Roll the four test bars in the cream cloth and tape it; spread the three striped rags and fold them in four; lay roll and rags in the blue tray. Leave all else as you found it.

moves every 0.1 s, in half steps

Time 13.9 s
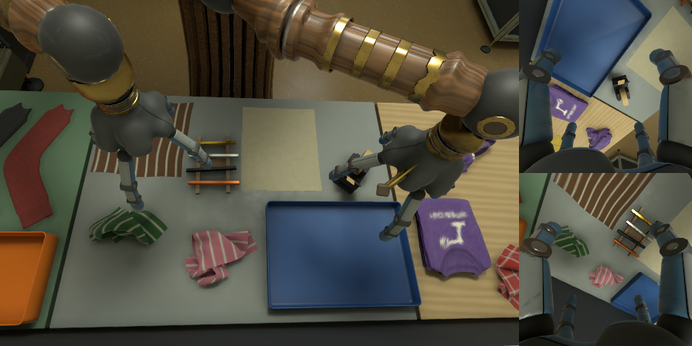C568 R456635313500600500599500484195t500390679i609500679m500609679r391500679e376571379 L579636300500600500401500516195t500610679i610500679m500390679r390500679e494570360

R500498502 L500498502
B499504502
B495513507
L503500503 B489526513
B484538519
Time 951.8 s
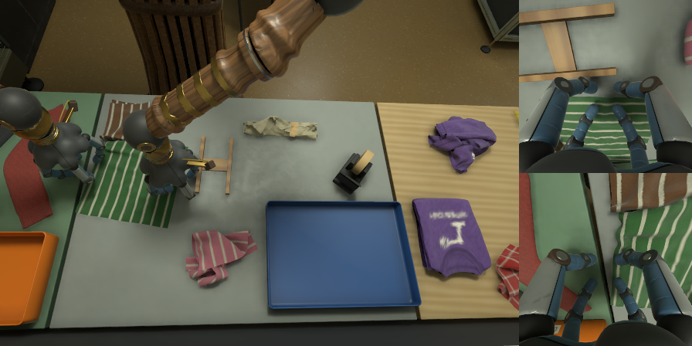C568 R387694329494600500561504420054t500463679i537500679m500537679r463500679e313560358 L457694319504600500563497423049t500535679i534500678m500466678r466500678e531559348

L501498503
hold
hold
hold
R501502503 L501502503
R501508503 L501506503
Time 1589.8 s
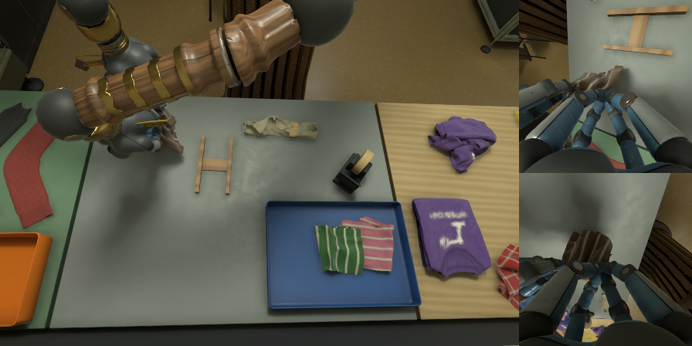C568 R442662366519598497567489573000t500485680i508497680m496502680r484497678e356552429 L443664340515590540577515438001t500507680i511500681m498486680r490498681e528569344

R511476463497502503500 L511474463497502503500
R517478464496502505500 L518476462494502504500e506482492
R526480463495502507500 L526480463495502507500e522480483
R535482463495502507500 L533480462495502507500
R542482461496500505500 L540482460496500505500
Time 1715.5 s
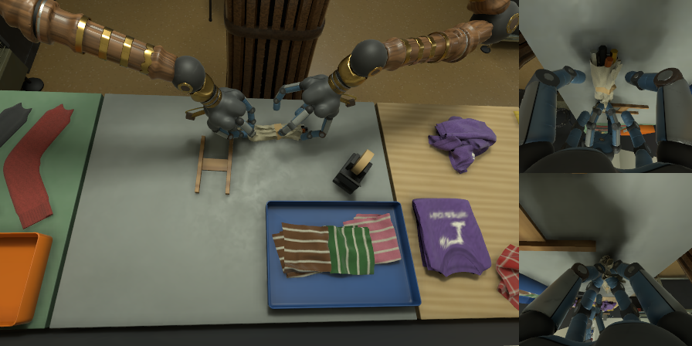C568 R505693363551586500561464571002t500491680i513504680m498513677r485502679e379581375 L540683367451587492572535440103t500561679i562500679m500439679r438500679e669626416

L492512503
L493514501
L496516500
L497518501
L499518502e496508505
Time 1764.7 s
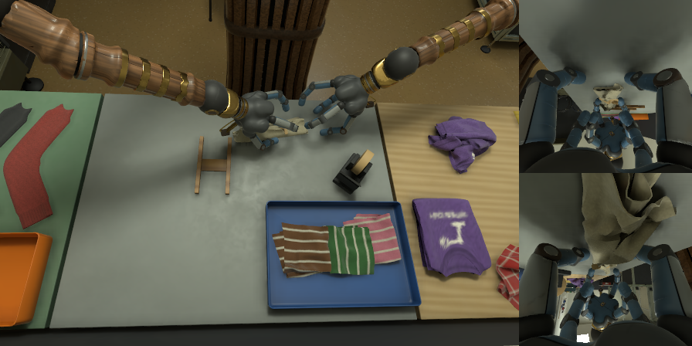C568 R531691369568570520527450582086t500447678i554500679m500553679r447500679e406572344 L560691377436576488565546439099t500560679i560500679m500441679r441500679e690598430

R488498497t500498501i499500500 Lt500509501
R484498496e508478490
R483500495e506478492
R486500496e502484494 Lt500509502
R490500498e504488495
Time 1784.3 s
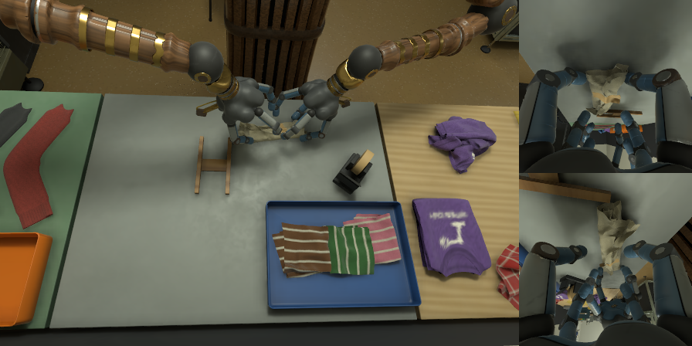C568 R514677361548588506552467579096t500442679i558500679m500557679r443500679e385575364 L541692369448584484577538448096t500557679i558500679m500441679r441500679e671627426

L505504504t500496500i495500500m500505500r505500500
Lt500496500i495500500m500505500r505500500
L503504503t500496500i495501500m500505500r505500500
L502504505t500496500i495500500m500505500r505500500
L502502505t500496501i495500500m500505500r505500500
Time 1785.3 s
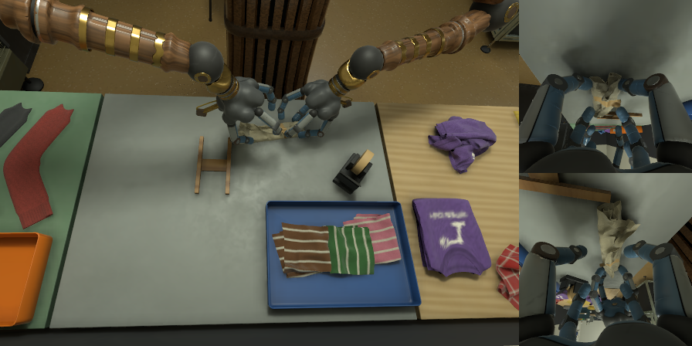C568 R514678361548588506552467579096t500442679i558500679m500557679r443500679e385575364 L543693370448584484577538448065t500541678i543499679m500456679r456500679e672625427

L503502503t500496500i495501500m500505500r505500500
L503502503t500496500i495501500m500505500r505500500
L503502503t500496500i495500500m500505500r505500500
L502502505t500496500i495500500m500505500r505500500
L504502506t500496500i495500500m500505500r505500500
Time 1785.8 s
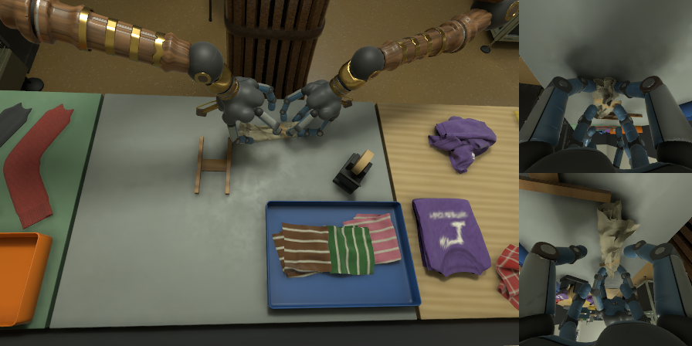C568 R514677361548588506552467579096t500442679i558500679m500557679r443500679e385575364 L543694371448584484577538448051t500534678i536500679m500463679r463500679e672625428

L505502504t500496501i495500500m500506500r506500500
L503502503t500496501i495500500m500506500r506500500
L503502503t500496500i495500500m500506500r506500500
L503502503t500495500i495500500m500506500r506500500
L503502503t500495500i495500500m500506500r506500500
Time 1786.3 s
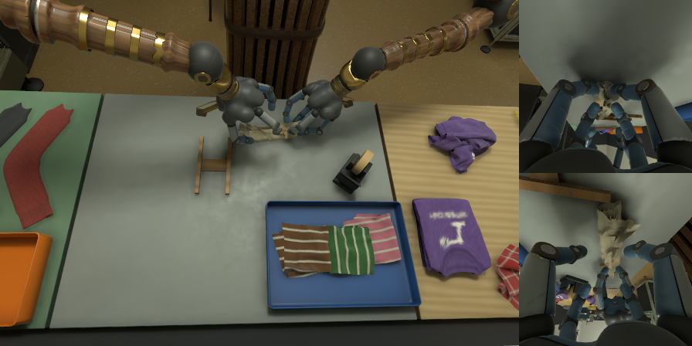C568 R514677361548588506552467579096t500442679i558500679m500557679r443500679e385575364 L544695371448584484577538448037t500528679i530500679m500471679r471500679e673624429

L503502503t500496500i495500500m500506500r506500500
L503502503t500495500i494500500m500506500r506500500
L503502503t500495500i494500499m500506499r506500499
L503500503t500495500i494500499m500506499r506500499
L503498503t500495500i494500500m500506500r506500500
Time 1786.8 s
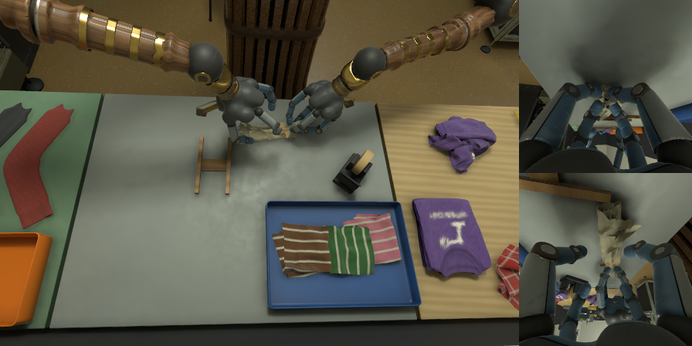C568 R514677361548588506552467579096t500442679i558500679m500557679r443500679e385575364 L545695371448584484577538448020t500520679i521500679m500481679r480500679e674623429

L503498503t500495500m500505500r505500500
L503500503t500495500i495500500m500505500r505500500
L503500503t500494499i494500499m500506499r506500499
L503500503t500494499i494501499m500506499r506500499
L503498503t500494499i494501499m500506499r507500499
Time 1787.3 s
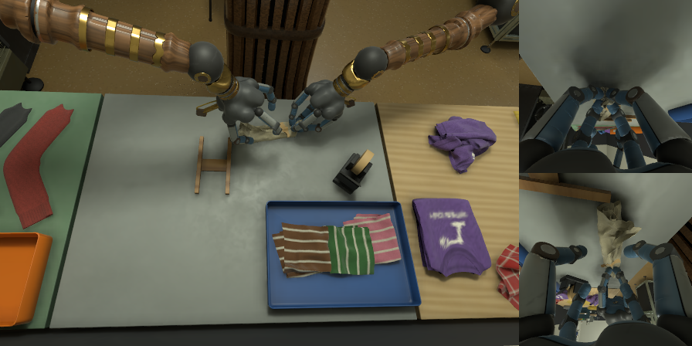C568 R514677361548588506552467579096t500442679i558500679m500557679r443500679e385575364 L546695372448584484577538448008t500515680i516499680m500487679r485499680e675622430

L503498503t500498499i493501499m500506500r507501499
L503500503i492501498m500507499
L503500503i491501498m500509500r504501497
L502498501t500492496i489500494m500512495r512500493
Lt500483491i476500485m500523484r526500484
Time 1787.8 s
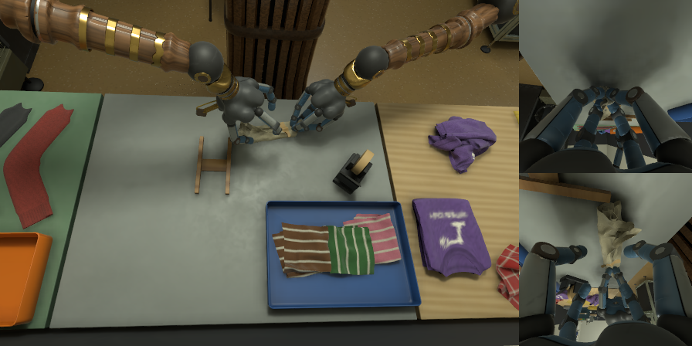C568 R514677361548588506552467579096t500442679i558500679m500557679r443500679e385575364 L547695372448584484577538448005t500514680i515500681m500490682r485500681e675621430

Lt500475485i465500474m501534472r537500475
Lt500474483i462500471m500538469r540500471
Lm501538470
Li463501472
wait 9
L502498501500502500500
L504498500
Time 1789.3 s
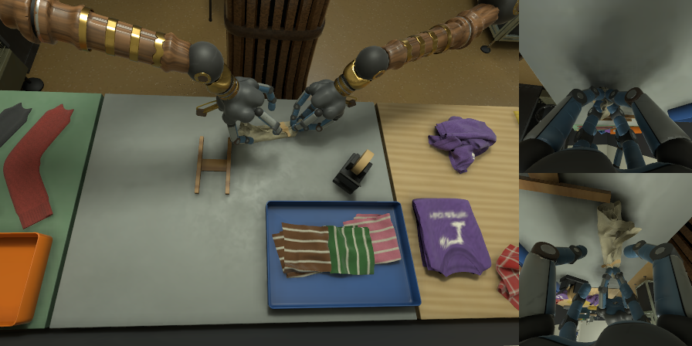C568 R514677361548588506552467579096t500442679i558500679m500557679r443500679e385575364 L547695372448584484576538448004t500512679i514499680m499489681r487499680e676621429

L508498497500504500500
L509496495500506500500e507490488
L509496495500506500500
L510496496500504500500
L511496494500504500500
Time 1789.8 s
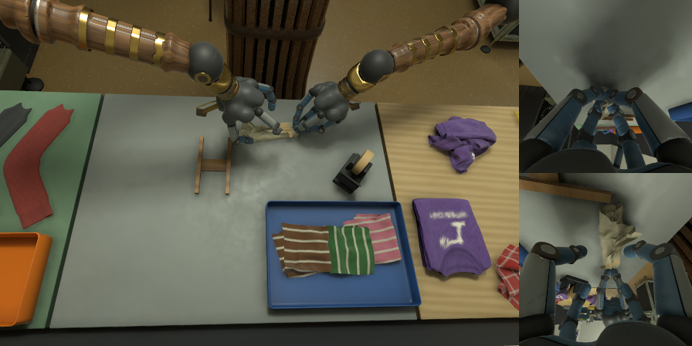C568 R514677361548588506552467579096t500442679i558500679m500557679r443500679e385575364 L549694370447584487574538445004t500512679i514499680m499489681r487499680e678618427

L512496492500506500500
L511498494500506500500
L512498492498506499500
L512496492498508499500
L513496490500510500500
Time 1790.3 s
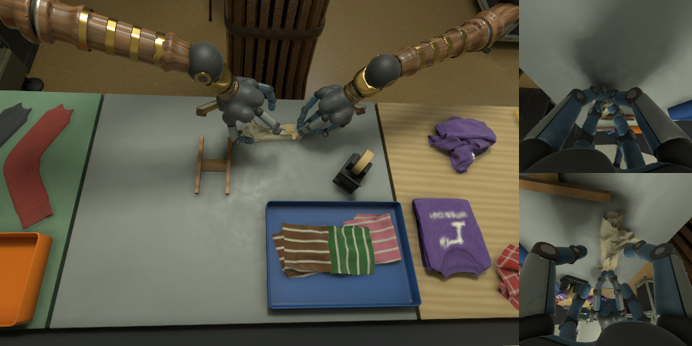C568 R514677361548588506552467579096t500442679i558500679m500557679r443500679e385575364 L552694368447584490571538440004t500512679i514499680m499489681r487499680e680613421

L512498492500508500500
L512498492500506500500
L509496493500506500500
R499498502 L507498494
L503498499500502500500
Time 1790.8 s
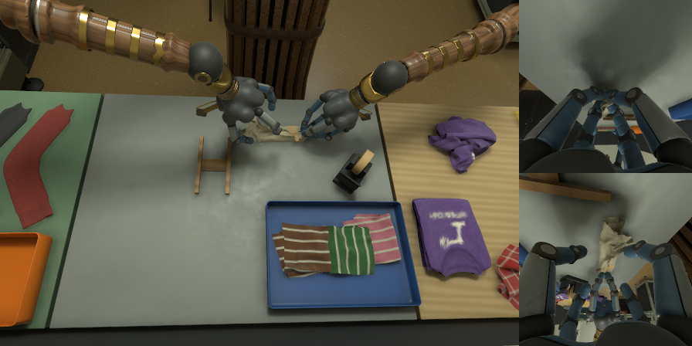C568 R514677361548588506552467579096t500442679i558500679m500557679r443500679e385575364 L555693366446584494567538436004t500512679i514499680m499489681r487499680e683608416

L502498501
hold
hold
hold
hold
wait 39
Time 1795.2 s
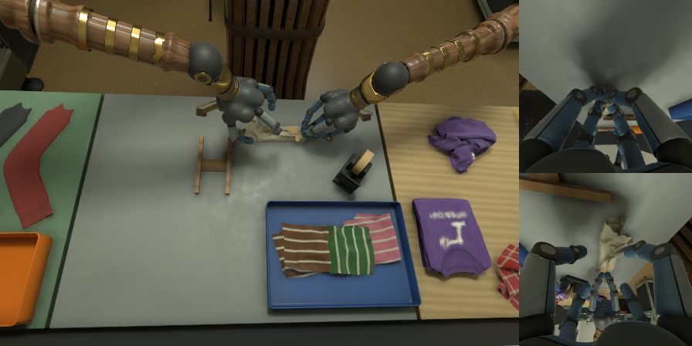C568 R514677361548588506552467579096t500442679i558500679m500557679r443500679e385575364 L555693365446584494567538436004t500512679i513499680m499489681r487499680e683608415

R502504505500502500500
R504508506500504500500
R506510507500506500500
R505512509500508500500
R507516509500508500500
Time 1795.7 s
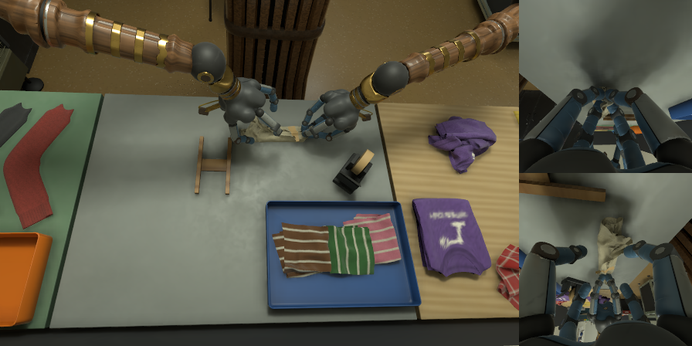C568 R516680362548588504556466576096t500442679i558500679m500557679r443500679e385580366 L555693365446584494567538436004t500512679i513499680m499489681r487499680e683608415

R507518509500508500500
R506516507500508500500
R502516505499508502500
R502516505
R501516503500502500500
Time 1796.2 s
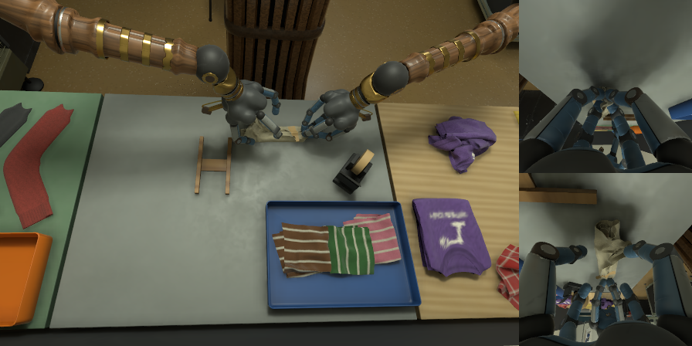C568 R517685363548588501560466573096t500442679i558500679m500557679r443500679e386588369 L555693365446584494567538436004t500512679i513499680m499489681r487499680e683608415

R501518503500502500500
R500518504498502499500
R499516502498502499500
R499516502500502500500
R501516503500502500500
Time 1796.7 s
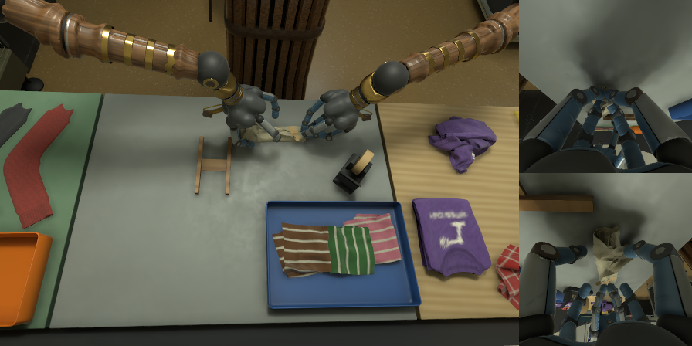C568 R517690363548588500561466572096t500442679i558500679m500557679r443500679e386592371 L555693365446584494567538436004t500512679i513499680m499489681r487499680e683608415

R501514503500502500500
R499510502500502500500
R499508502
hold
hold
R499504502t500503500i497500500m500497500r503500500
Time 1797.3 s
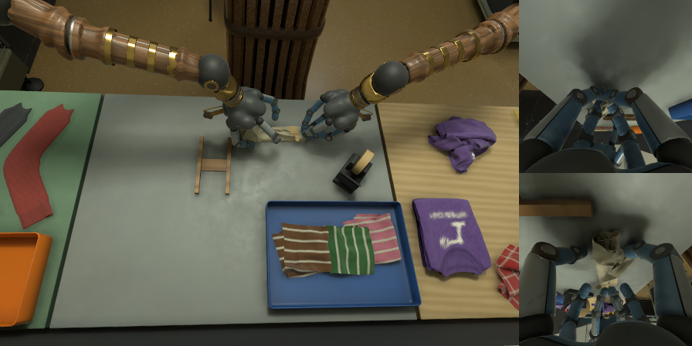C568 R517692363548588500562467571095t500443679i558500679m500557679r443500679e386594372 L555693365446584494567538436004t500512679i513499680m499489681r487499680e683608415

R497504503t500505500i495500500m500495500r505500500
R495504502t500505500i495500500m500495500r505500500
R495504502t500505500i495500500m500495500r505500500
R497504503t500505500i495500500m500495500r505500500
R497504503t500504500i495499500m500495500r505500500
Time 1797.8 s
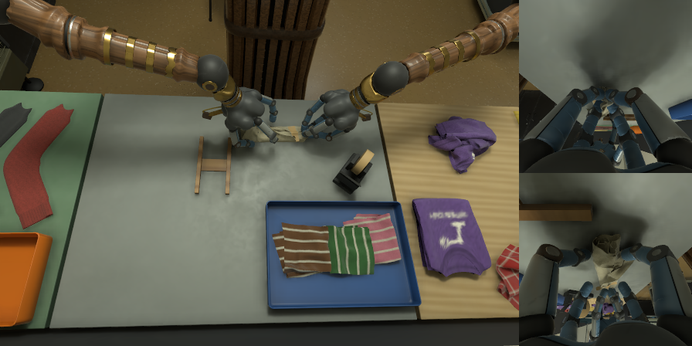C568 R516693363548588500562467571081t500450679i551501679m500551679r448500679e386594373 L555693365446584494567538436004t500512679i513499680m499489681r487499680e683608415

R495504502t500504500i495499500m500495500r505500500
Rt500504500i495499500m500495500r505500500
R495502502t500504501i495500500m500495500r505500500
R495502502t500504501i495500500m500495500r505500500
R495502502t500504500i495500500m500495500r505500500
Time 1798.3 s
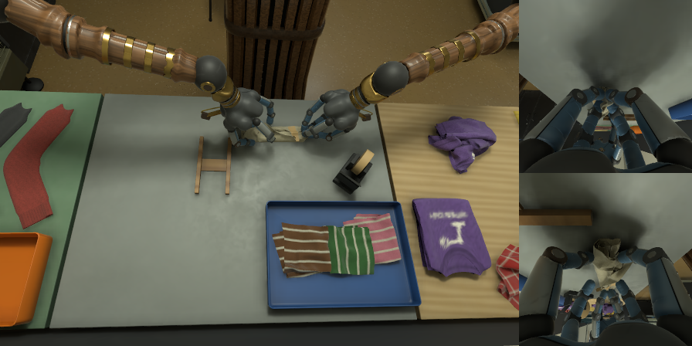C568 R515694363548588500562466571066t500458679i543500679m500544679r456500679e385594373 L555693365446584494567538436004t500512679i513499680m499489681r487499680e683608415

R495504502t500505500i495500500m500495500r505500500
Rt500505500i495500500m500495500r505500500
R497502503i496500500m500495500r505500500
R497502503t500504500i496500500m500495500r505500500
R495502502t500504500i496500500m500495500r505500500
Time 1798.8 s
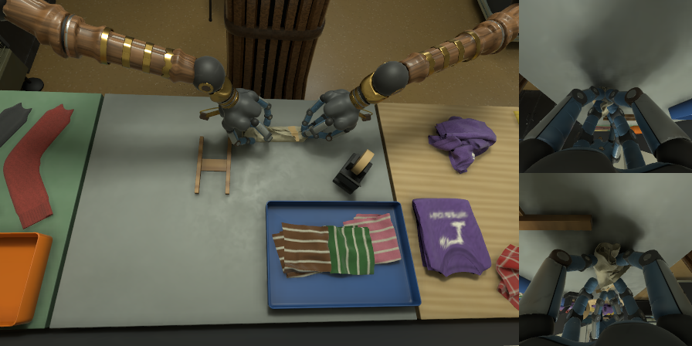C568 R514694363548588500562466571050t500466678i536500679m500536679r464500679e385593374 L555693365446584494567538436004t500512679i513499680m499489681r487499680e683608415

R495502502t500504500i496500500m500495500r505500500
R497502503t500504501i496499501m500495500r506500500
R497502503t500504501i496499501m500495500r506500500
R495502502t500504501i495499500m500495500r506500500
Rt500505500i495499500m500495500r506500500
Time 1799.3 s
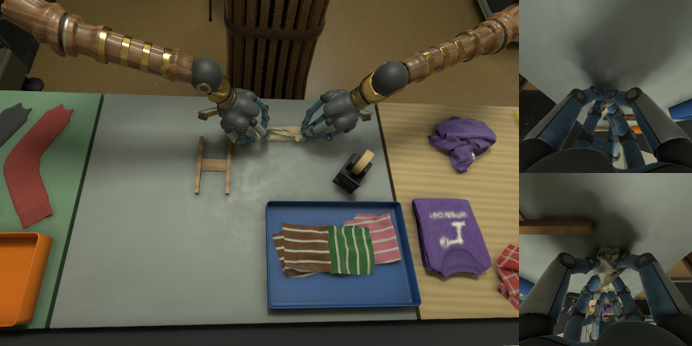C568 R513695364548588500562466571035t500474679i529501679m500529679r472500679e384593374 L555693365446584494567538436004t500512679i513499680m499489681r487499680e683608415

R497502501t500505500i495499500m500494500r506500500
R497502503t500505500i495500500m500494500r506500500
R495502502t500505500i495500500m500494500r506500500
R495502502t500505500i495500500m500494499r506500499
Rt500505500i495499500m500493499r507500499
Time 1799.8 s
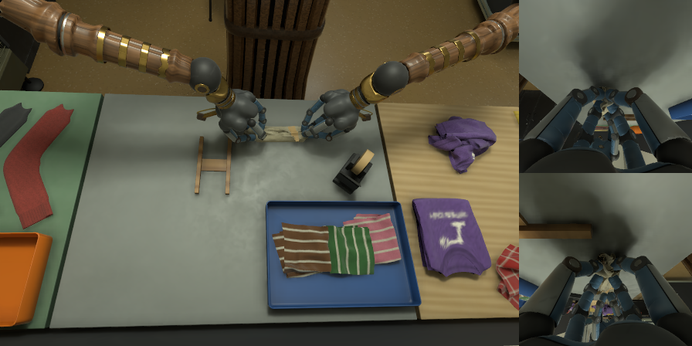C568 R512695364548588500562466571020t500482679i522501679m500521680r479501680e383592375 L555693365446584494567538436004t500512679i513499680m499489681r487499680e683608415

R495502502t500505500i494499500m500493499r507499499
R495502502t500506499i494499499r507499499
Rt500506499i493500499m500494499r507498499
R497504503t500506500i493500499m501494500r507498499
Rt500506500i493499499m501493499r507497499
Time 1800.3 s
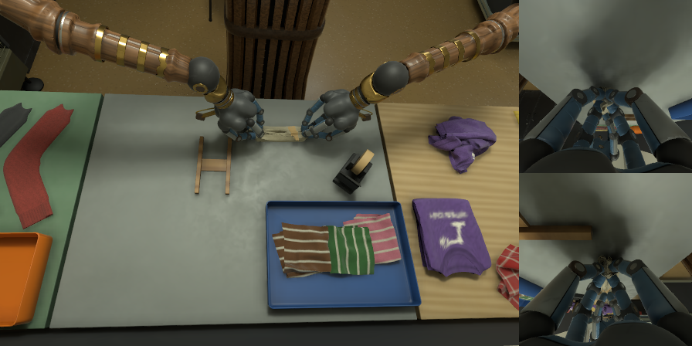C568 R511695364549587500562466571008t500488680i517501681m499516680r485503680e383592375 L555693365446584494566538436004t500512679i513499680m500489681r487499680e683608415

R497502501t500507499i491499499m501492499r503497499
Rt500508495i488499494m501489494r511497494
R497504501t500518489i474498484m501475485r526497485
Rt500527482i462498473m501463474r538498474
Rt500529481i460498470m501461471r540498471
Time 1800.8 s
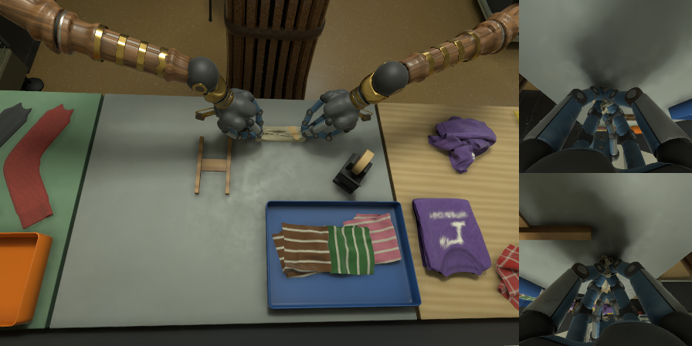C568 R511695364549587500562466571004t500490680i515502681m499513680r487502680e382591375 L555693365446584494566538436004t500512679i513499680m500489681r487499680e683608415

hold
Ri460498471
hold
hold
hold
hold
